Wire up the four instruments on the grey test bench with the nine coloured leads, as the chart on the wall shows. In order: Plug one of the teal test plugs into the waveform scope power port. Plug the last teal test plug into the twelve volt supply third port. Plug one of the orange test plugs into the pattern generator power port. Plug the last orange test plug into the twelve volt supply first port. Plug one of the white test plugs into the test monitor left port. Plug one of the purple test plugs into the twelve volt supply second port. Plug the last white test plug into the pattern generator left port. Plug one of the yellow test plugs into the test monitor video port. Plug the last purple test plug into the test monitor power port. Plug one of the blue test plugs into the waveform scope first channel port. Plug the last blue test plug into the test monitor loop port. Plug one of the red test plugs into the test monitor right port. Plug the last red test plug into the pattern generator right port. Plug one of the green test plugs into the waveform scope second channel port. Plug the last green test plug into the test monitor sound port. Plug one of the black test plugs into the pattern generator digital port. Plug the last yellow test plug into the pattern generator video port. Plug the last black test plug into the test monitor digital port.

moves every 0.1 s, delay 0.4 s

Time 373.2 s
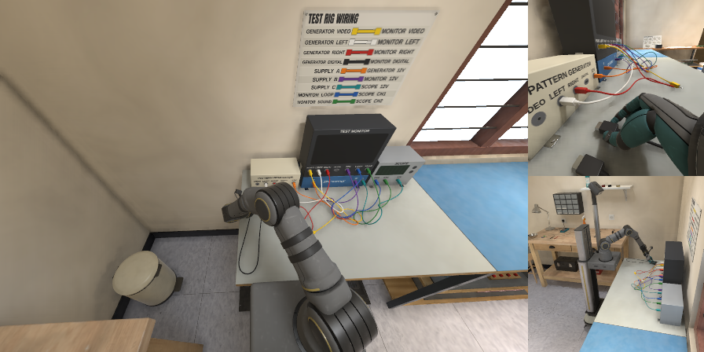C545 R499672378508568573599500489006t513527604i513555605m505537556e509584312 E497545

R559495515497492500500m500501498
R555511516498493500500
R538520520
R521521524499498500500
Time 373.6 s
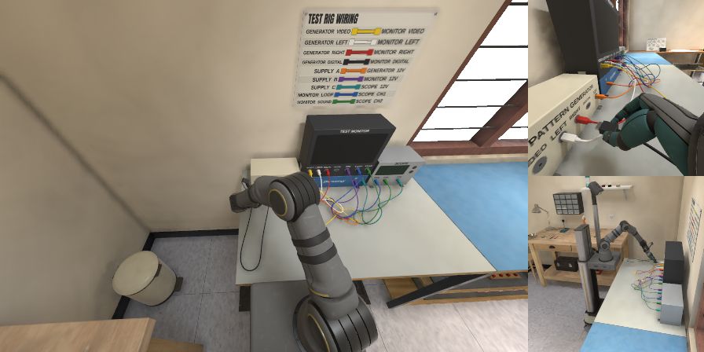C545 R511658381504569572600500495006t513527604i513555605m505537554e518571307 E497545

R508518525
R503515522
R501509514
hold
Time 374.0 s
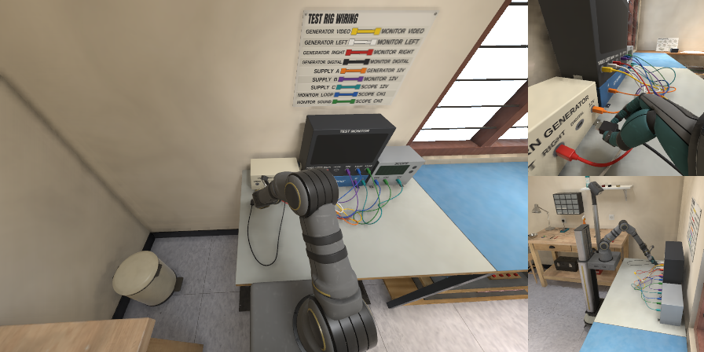C545 R526663388500571571600500501006t513527604i513555605m505538552e524571310 E497545

hold
hold
hold
hold
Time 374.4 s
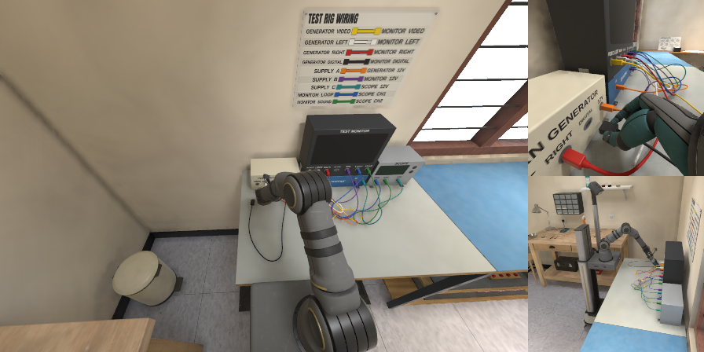C545 R526667394500571570600500501006t513527604i513555605m505538552e524576313 E497545

hold
R500500500
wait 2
R499499504
R499498508501500500500
R499498510
R499499509
R499499509
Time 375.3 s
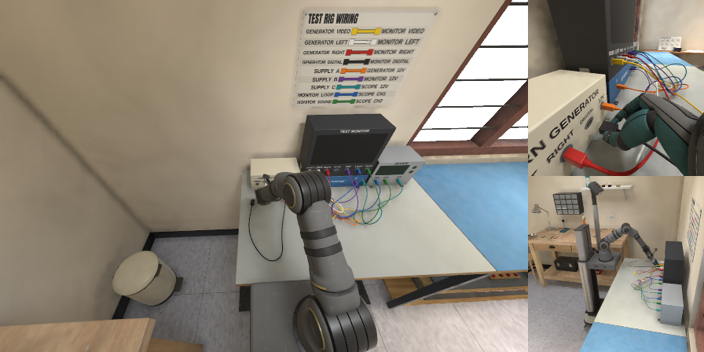C545 R526667394499571570600500501006t513527604i513555605m505538552e523576314 E497545

R499500509
R500500507
hold
hold
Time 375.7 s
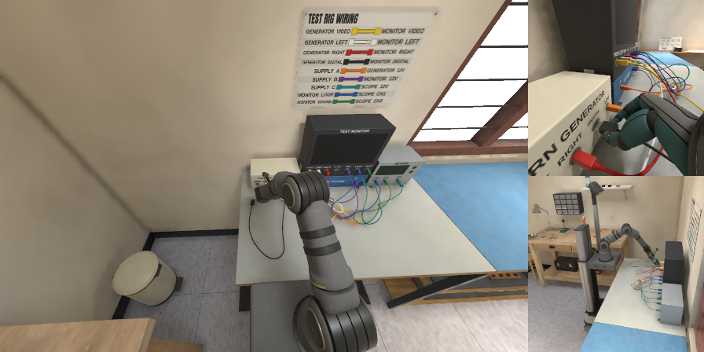C545 R525667397500570571600500501006t513527604i513555605m505538552e523578315 E497545

hold
R497500503500499501500t503521492i504477491m500500501
R495500503t506532484i507466482
R495500505t506534481i507464479
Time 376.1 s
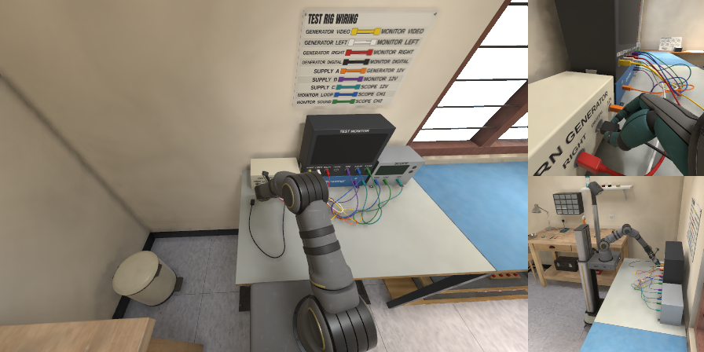C545 R526667399500571571600499501006t512528604i512555605m505538552e523579316 E497545

R495500506i508464479
R496501507
R496501508t506532482m500500499
hold
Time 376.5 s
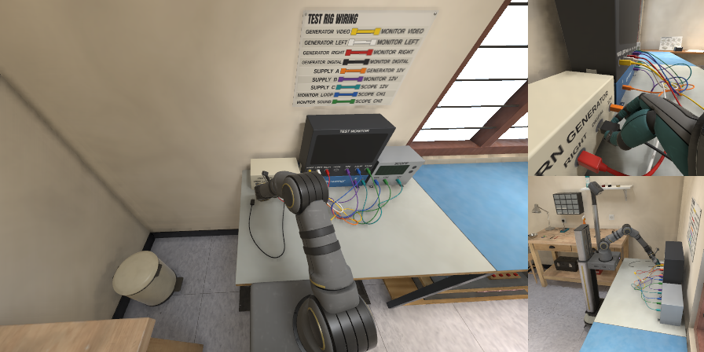C545 R525667399499571571600500501004t512530604i512555605m505538553e523579316 E497545

hold
hold
hold
R498501507
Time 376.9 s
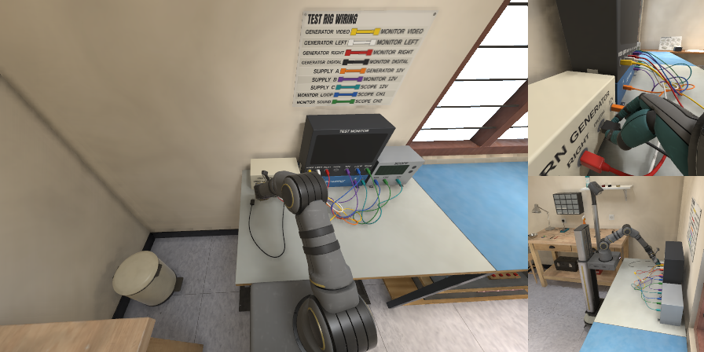C545 R525667400500571571600500501004t511531603i512556605m505538553e523580316 E497545

R499501508
R499501509
R498501510
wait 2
Rt509531483
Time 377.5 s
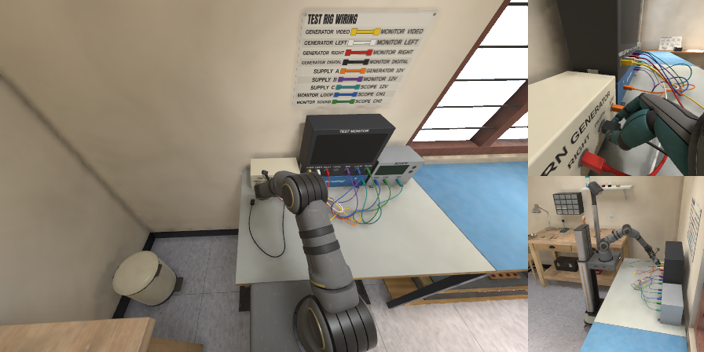C545 R525667400500571571600500501004t510531603i512556605m505538552e523580316 E497545

hold
hold
R499500503
R500500501
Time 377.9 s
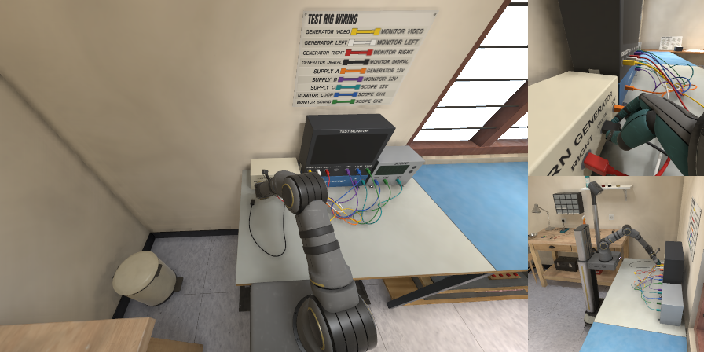C545 R525667401499571571600500501004t510530603i512556605m505538552e523580317 E497545

R500500499
R500500497
R500500497500499500500
hold
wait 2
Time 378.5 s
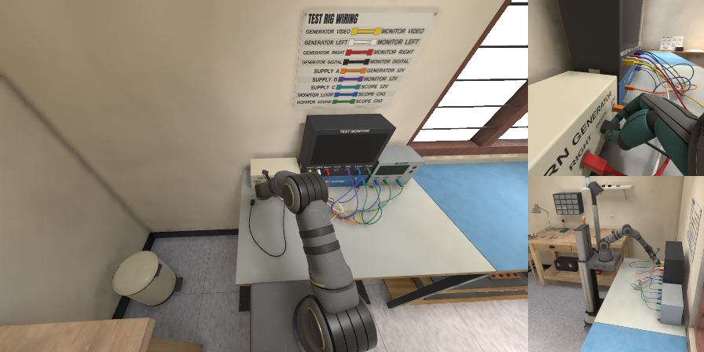C545 R525667400499571571600500501004t512530604i512555605m505538552e523580316 E497545

Rt503517493i504479492
R500500500t499500500i500499500
Rt500499500i499501500
Rt500499500i499501500
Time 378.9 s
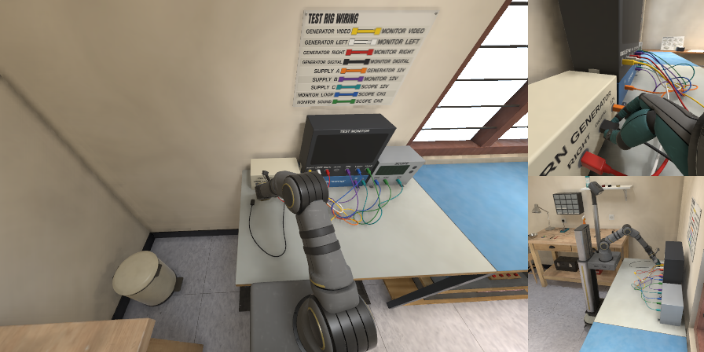C545 R525667399499571571600500502004t513530604i513556605m505538552e523579315 E497545

Rt500498500i499501500
R500498498t500498500i500502500
R501487490t500489500i500508499m500499504
R503475480500498500500t500487500i500511499m500499505
R511469471501489500500i500507499m500500505
R519471467501479500500t500494500i500501500m500500505
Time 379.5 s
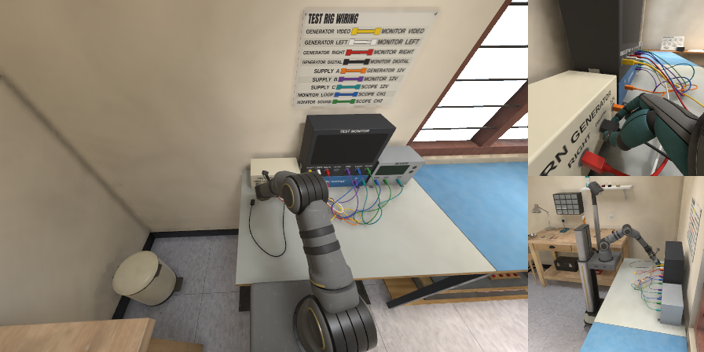C545 R525667400499571571600500502009t513527604i513559606m505538552e523579315 E497545

R526477467500471500500i500497500m500500505
R529483468500468500500
R529489470499466500500m500500502
R528493471499465500500e540481471
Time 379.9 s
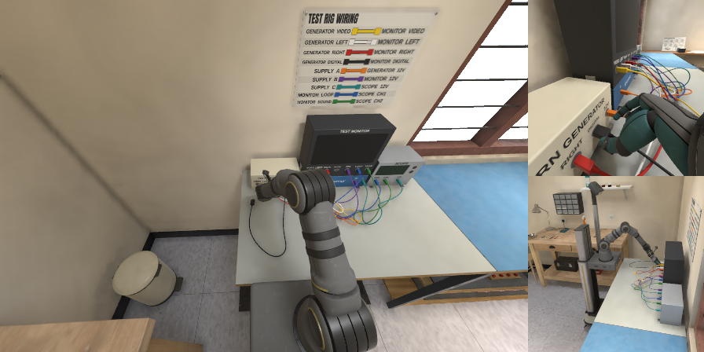C545 R527659393493570571600500510025t513515604i513568605m505537557e527567307 E497545

R527495472499465500500
R527496474500466501500
R526497475500467501500
R526498476500467501500
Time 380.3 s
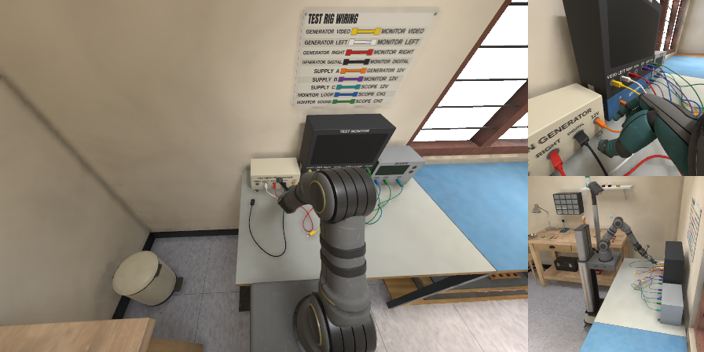C545 R535653382467570564589499546025t513513604i513565605m505537562e537557295 E497545

R526499476500466501500
R526500476500465501500
R527502476500464501500
R527504475500464501500
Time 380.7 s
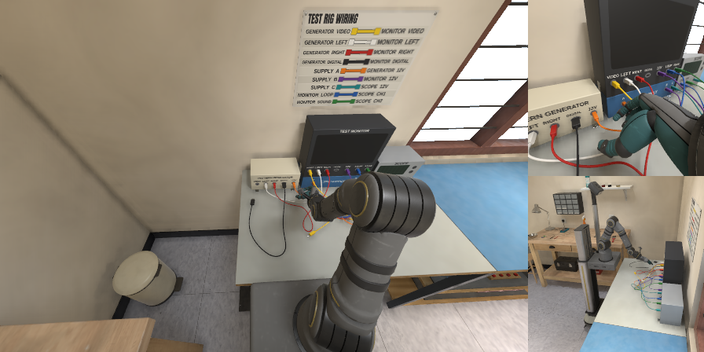C545 R543652372445570546564499577025t513513604i513565605m505537562e551555288 E497545

R528506475499463501500
R527507475499463501500
R527510476499463501500
R527512476500464501500
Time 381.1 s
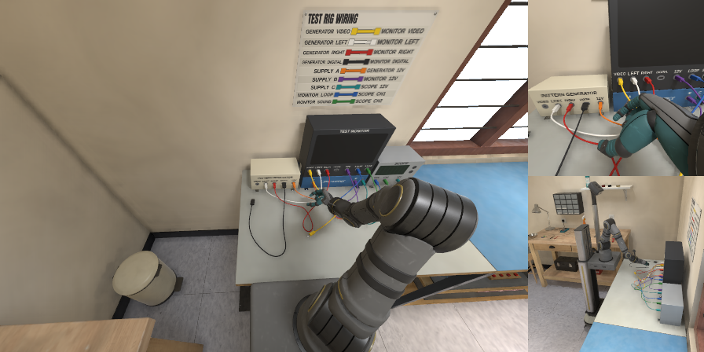C545 R552652363431569521528499596025t513513604i513565605m505537562e562558287 E497545

R523515477500466501500
R518519478499471501500
R510521483499479500500
R502522489
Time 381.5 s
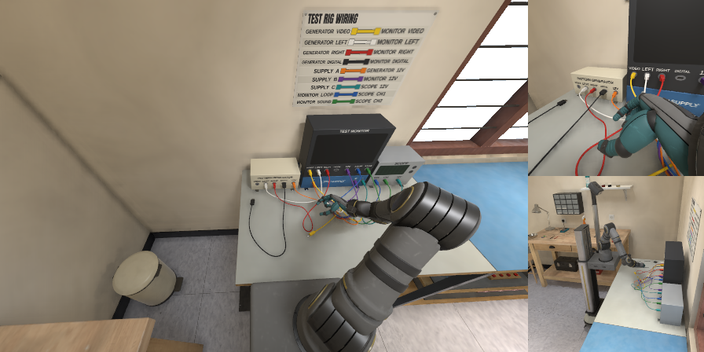C545 R561655353428569489485500599025t513513604i513565605m505537562e571567292 E497545

R497517495500495500500
hold
hold
hold
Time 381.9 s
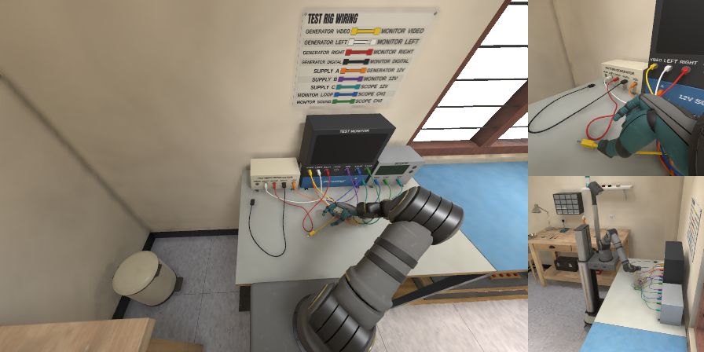C545 R567661345435568467455500589025t513513604i513565605m505537562e576575298 E497545

hold
hold
R493504499t500503500i500497500
R487510498500499500500t500505500i500495500
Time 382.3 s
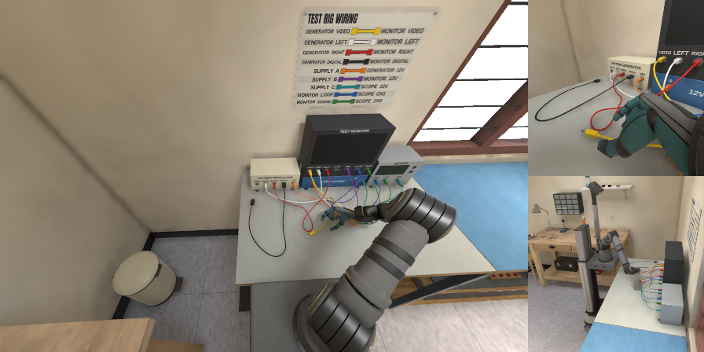C545 R566665344436568465452500588025t513513604i513565605m505537562e577577298 E497545

R482515498500498499500
R482518498t500504500i500496500
R485517498501498499500t500503500i500496500
R490516498t500503500
R495512499t500507499i501493499
R498509500500500500500t499500500i500499500
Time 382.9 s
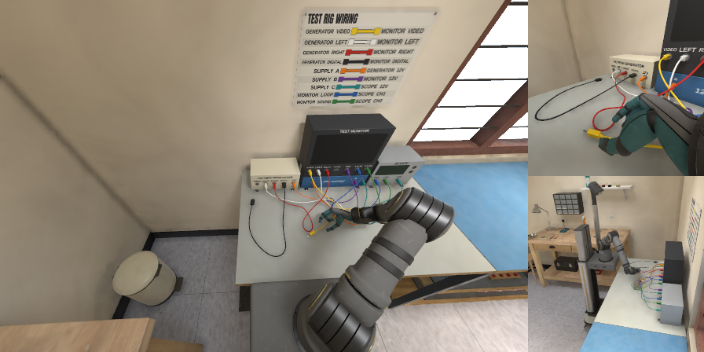C545 R562668344436568464451500587019t513517604i513561605m505537562e576578300 E497545

R499508501t500505499i501495499
R500509501t501514496i502487496m500500498
R500508500t500502500i500499500m500500501
R500507500t500495502i499507502m500500501
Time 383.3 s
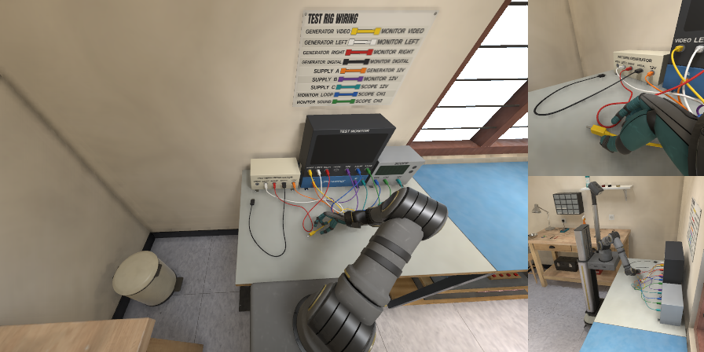C545 R558673343437569464450500587011t513522604i513555605m505537562e577580301 E497545

R497504498
R494501497i499505501e502499497
R492500495
R491500495t499498500
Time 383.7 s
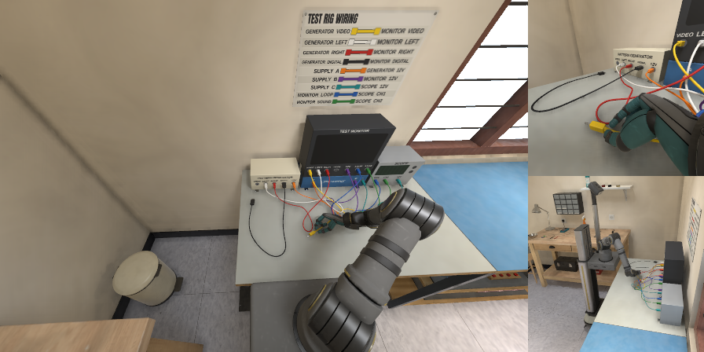C545 R558676343437569464450500587002t513529603i514550604m505536562e578582302 E497545

R491500495
R491500495
hold
hold
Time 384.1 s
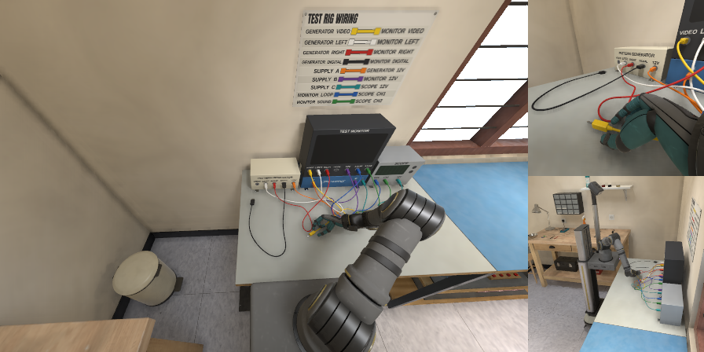C545 R556677342437569464450500587012t513522605i513557605m505537562e578581301 E497545

R499500500
hold
hold
Rt499500499
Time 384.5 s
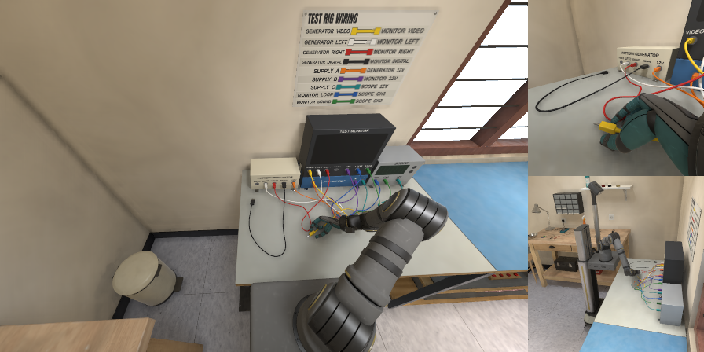C545 R554677340437569464450500587013t513521605i513557605m505537562e577580301 E497545

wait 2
R499500501t499500500
hold
Rt500501500i500497499
Rt500501500i499500500
Ri500501500
Rt500501501i500499501
R500500501t499504500i500496500
R499500502t500504500i500495500
Rt499505500i500494500
Rt500504500i501495500
Rt500504500i501494500
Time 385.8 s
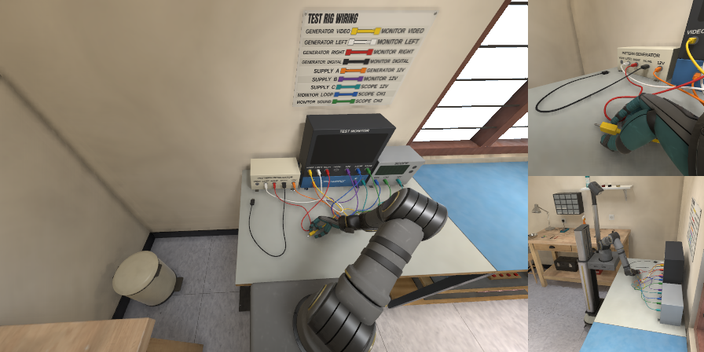C545 R553677341437569464450500587011t513522605i513555606m505537562e577580301 E497545

R499498499t500505500i501494500
R492487496t499501499i500498499
R481475494500502500500t500507498i501492497m500500499
R466469501499507501500t501511496i502489495m500500497
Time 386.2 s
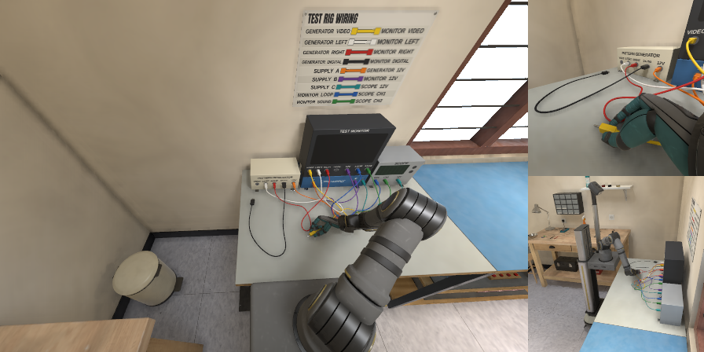C545 R553677341437569464450500587004t513526605i513549606m505537562e577580301 E497545

R453471510499512503500t501509497i501492497
R444479518499517504500t501510497i501491497m500500497
R440486522499519504500i501492497m500500497e485485495
R438491523499520504500t501511497i502490496
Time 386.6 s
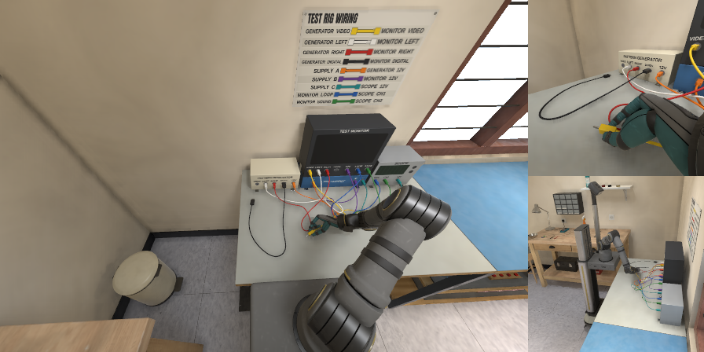C545 R548670340436569466453500588002t513527604i514547605m505537561e573573299 E497545

R439492523499520504500t501512496i502488495m500500497
R441491522499520504500t502514496i503486495
R444491520499518504500t502516495i503484494m500500497
R450493515499513503500t503518494i503483493
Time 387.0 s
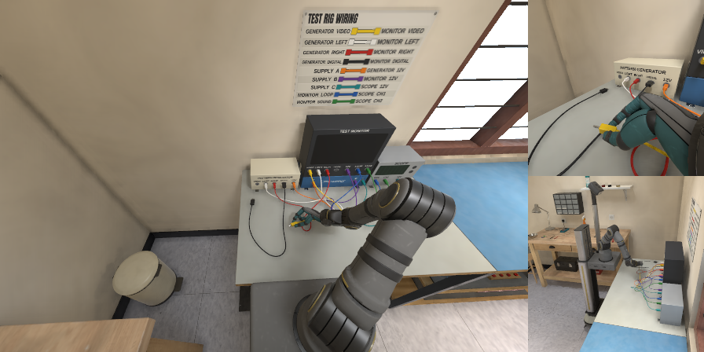C545 R527664348427566479472499596002t513528604i513548605m505537558e567567297 E497545

R457496511500508501500t502518493i501482491m500500498
R465498507t503518493m500501498
R472499505t503516494i503485493
R483499503t503514495i502487495
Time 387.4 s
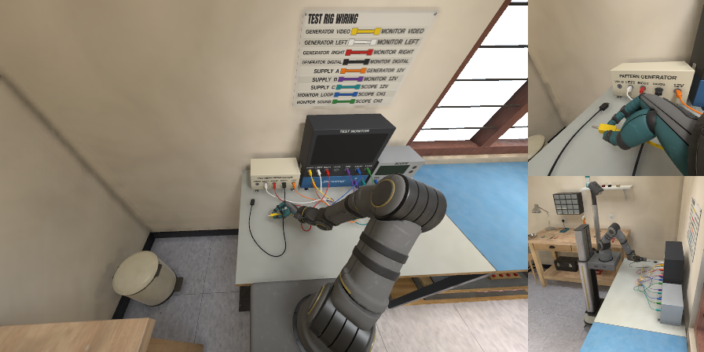C545 R507661355422562494493500600001t513528604i515547606m505537555e562565299 E497545

Rt502508498i500492498
Ri500492497
Ri501491497
hold
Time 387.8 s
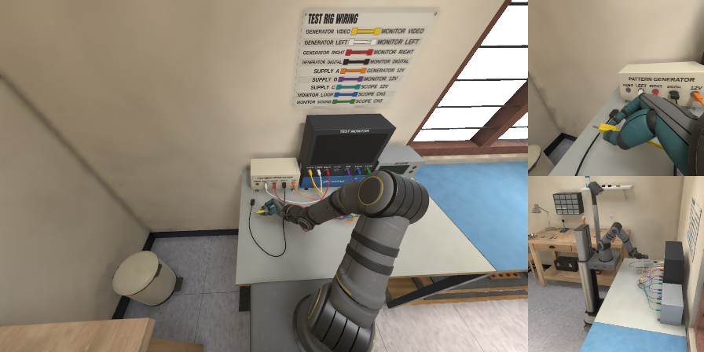C545 R497661357422562497496500600001t513529604i515548605m505538553e558566301 E497545

hold
R500500500
R499500501
R496500502
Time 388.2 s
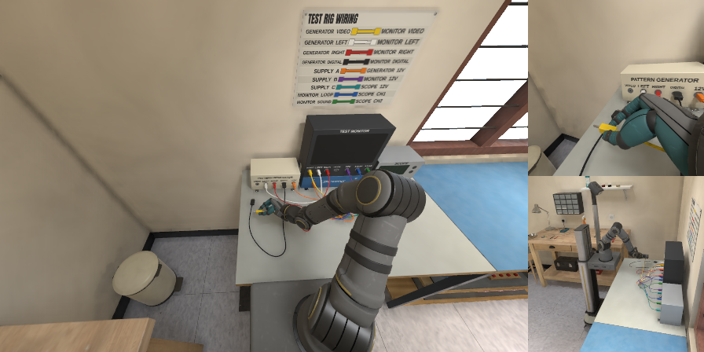C545 R497661357422562497496500600002t514528605i513548606m506538553e558566302 E497545

R491500504500501500500
R485499506500502500500
R478499508500503499500
R474499511500503498500
R472500511500504498500
R473500511500504498500t501510497i502490496
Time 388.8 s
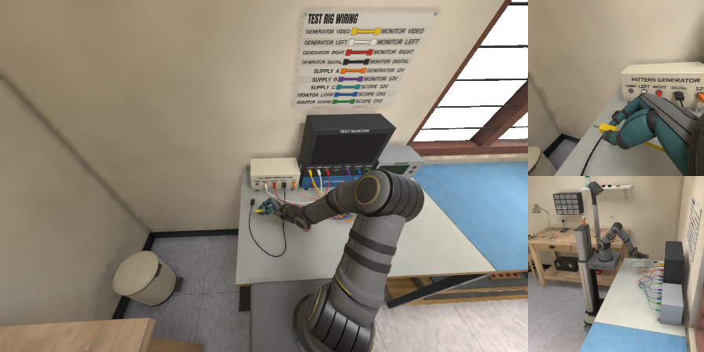C545 R495661358422562498497500600002t514528605i513548606m506538553e556566303 E497545

R478499509t501512496i502488495
Rt502514495i503486494
R495499502t501509497i501491497
hold
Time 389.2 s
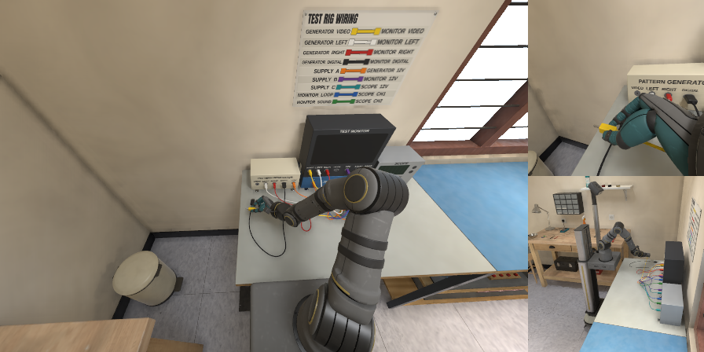C545 R486661362423563500500500600002t514528605i513548606m506538553e550567306 E497545

hold
hold
R494500503500501500500
R487500506500502499500
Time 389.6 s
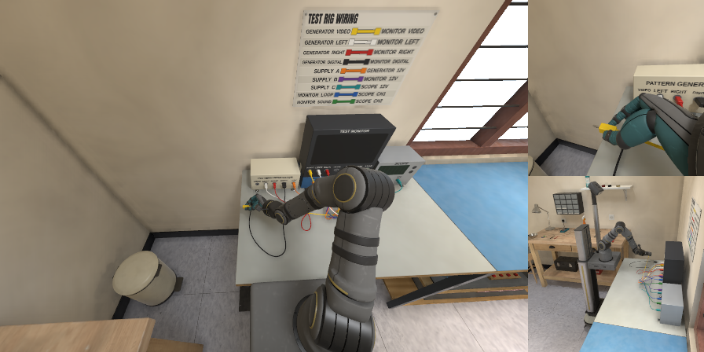C545 R481661364423564502502500600002t513528604i514548605m506538553e547567306 E497545

R482500508500502499500
R481500508500502499500i502490496
R483499507500502499500i502491497
R485499506500502499500
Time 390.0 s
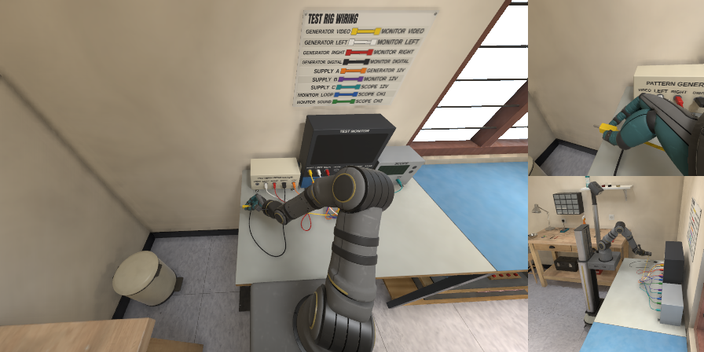C545 R480661364423564502503500600002t513528604i513548605m506538553e546567307 E497545

R490499504i501491497
hold
R499500501500501500500
hold
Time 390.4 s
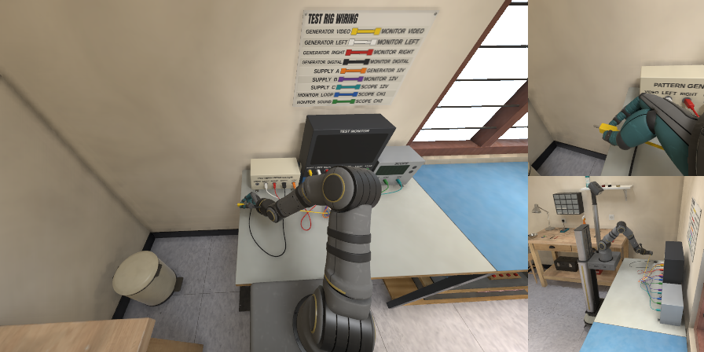C545 R474661367424565504505500600002t513528604i514548605m506538553e541568308 E497545

hold
hold
R500499500
hold
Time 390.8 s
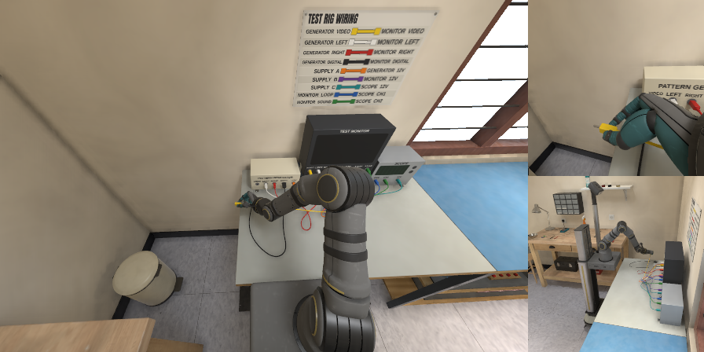C545 R472661368425566505506500600002t513528604i513548605m506538553e540568308 E497545

R504500501500503500500
R511501503500509500500
R516502506500517499500
R516502508500526499500
R515502510499531498500t502510497i502489496
R514503510499535498500t502512496i502487495
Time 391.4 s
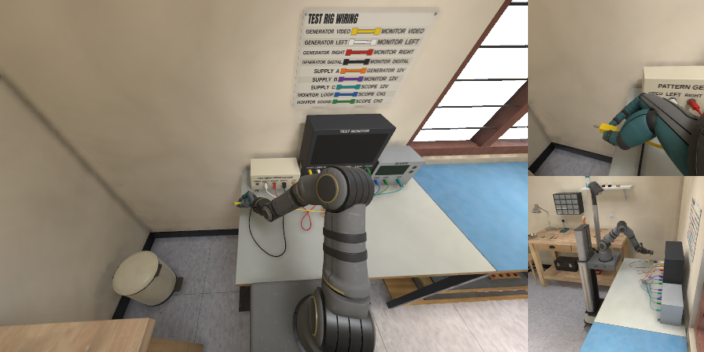C545 R473661368425566507508500600002t513528604i513548605m506538553e539567308 E497545

R513503511499536498500t502514495i503485494
R513503511499536498500t502516494i503483493
R513503511499536498500t502518493i503482492
R513503511499536498500t502518493i502481491
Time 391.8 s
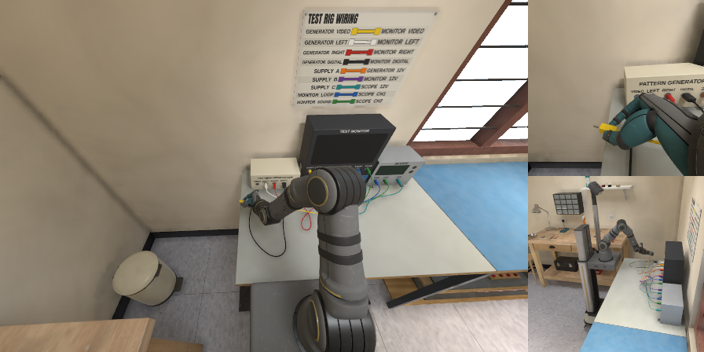C545 R478662371431566528537500593002t514528604i513548605m506538553e530565305 E497545

R512504511499536498500
R512504511498536499500t503518493i502480491
R512504512498536499500
R512504512498536499500
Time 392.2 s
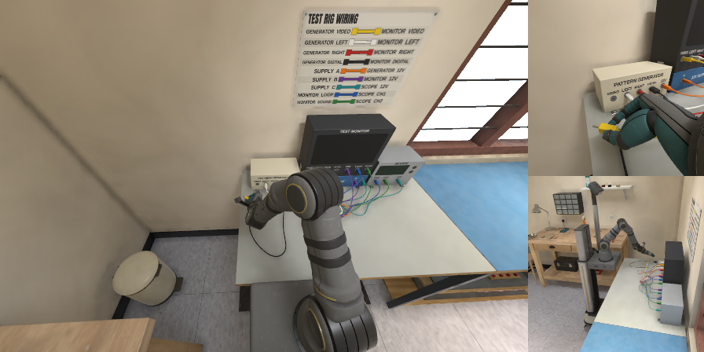C545 R483663376449568553572500569001t514529604i515548606m506538553e520567305 E497545

R510505515498533499500
R508506519498527500500t502516494i503484493
R505506523499519500500t502514495i503486494
R503506524t501512496i502488495
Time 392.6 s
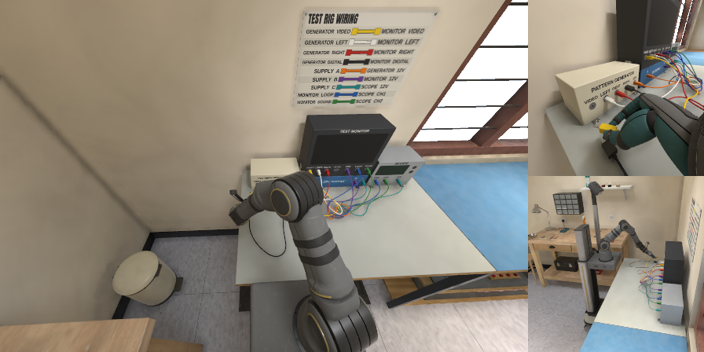C545 R488664381476569568594500533001t514529604i513547605m506538553e514575309 E497545

R502504519t501514495i502485494
R501502511t501508498i500491497
hold
hold
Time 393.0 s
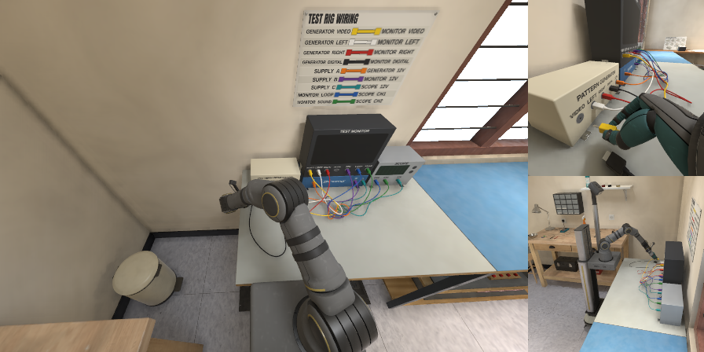C545 R491666388498571570600500503001t514529604i514548605m506538553e511585314 E497545

hold
hold
hold
R501499500
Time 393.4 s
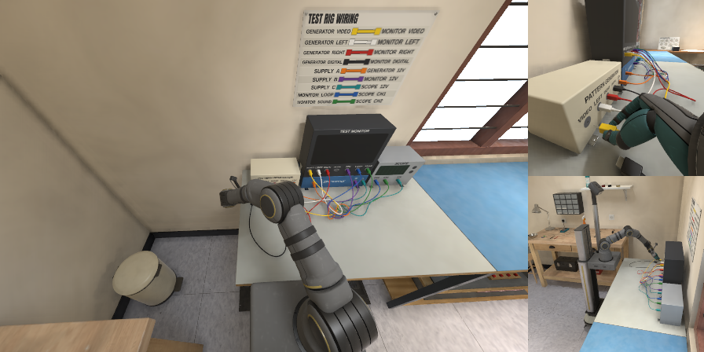C545 R492667391499571571600500501002t514528604i513548606m506538553e510587315 E497545

R502499500
hold
hold
hold
hold
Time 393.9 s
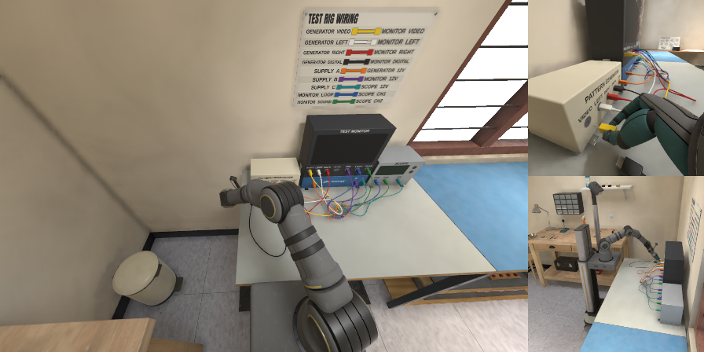C545 R492667391499571571600500502002t514528604i513548606m506538553e511587315 E497545

hold
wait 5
R502500504501500500500
R503500507502500500500
R503500508
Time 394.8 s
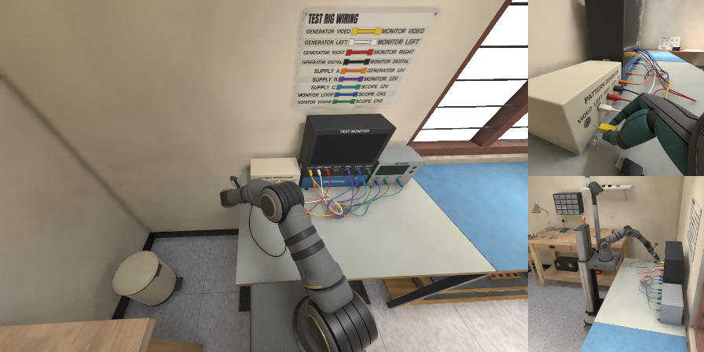C545 R492667391499571571600500502002t514528604i513548606m506538553e511587315 E497545

R502499508502500500500
R501499509
R500500509
R500500506
hold
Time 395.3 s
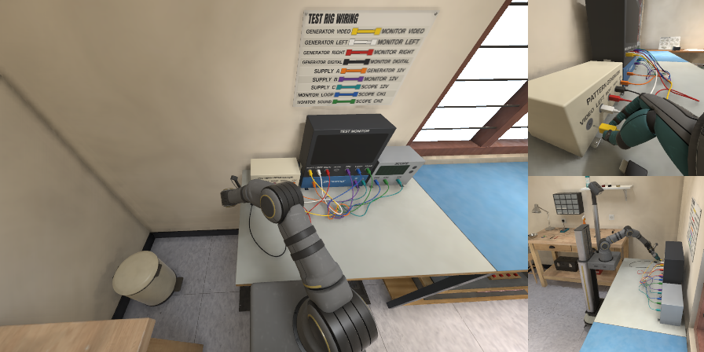C545 R492667393499570572600500502002t514528604i513548606m506538553e511588315 E497545

Rt501510497i502488496
Rt501512496i502486494
Rt502514495i503484493
R500500502t503519493i504480491
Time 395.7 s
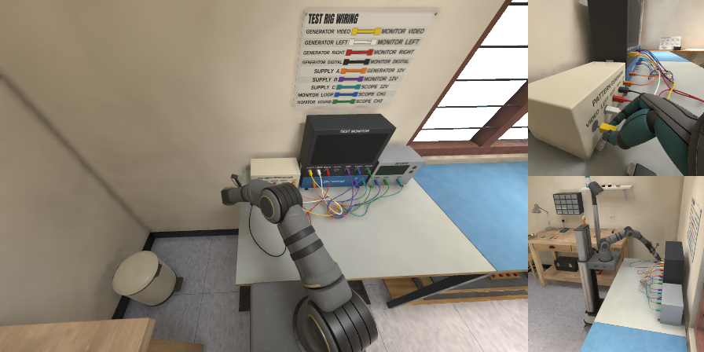C545 R492667396499569572600499502002t513528604i513548606m506538553e510589316 E497545

R499500502t505530485i507470482m500500501
R498500503t505535480i508465477
R498500504i508465476
R498500505
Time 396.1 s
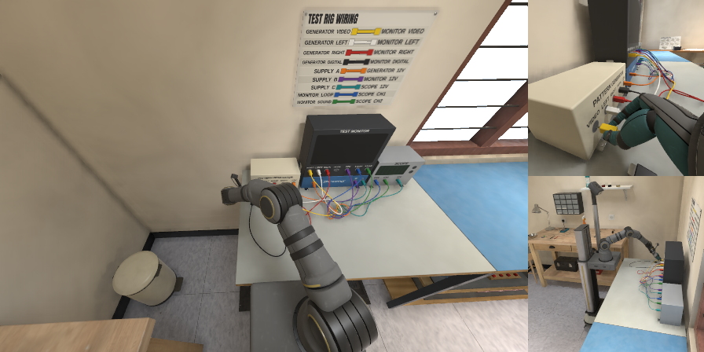C545 R492667396499569573600499502001t513529604i513548605m506538553e510589316 E497545

R499500506t506534480i509464475m500500499
R499500505
R499500506
R499500507
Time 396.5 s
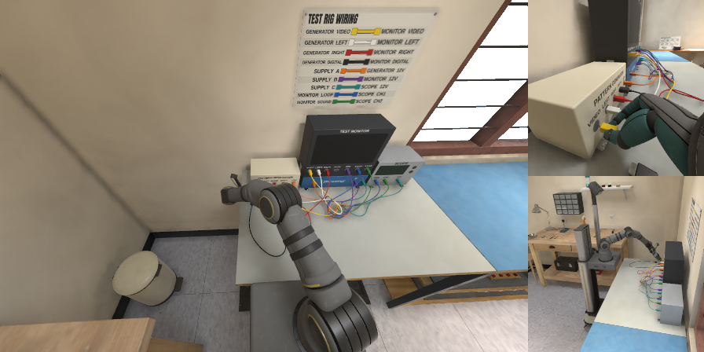C545 R492667397499569573600499501000t513530604i513548605m506538553e510590316 E497545

R499500507
R499500508
hold
hold
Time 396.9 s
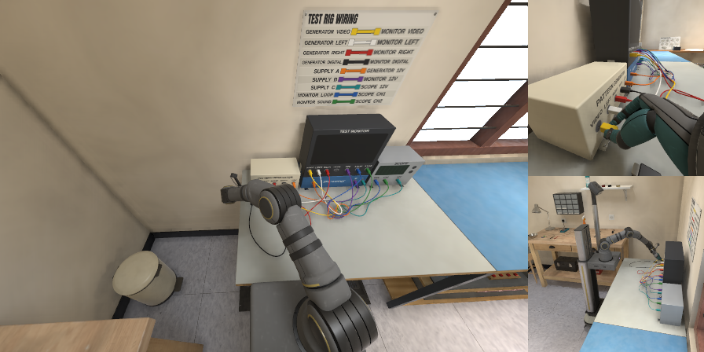C545 R492667398500569572600499501000t513530604i513548605m506538553e510591317 E497545

hold
R500500507
R500500508
hold
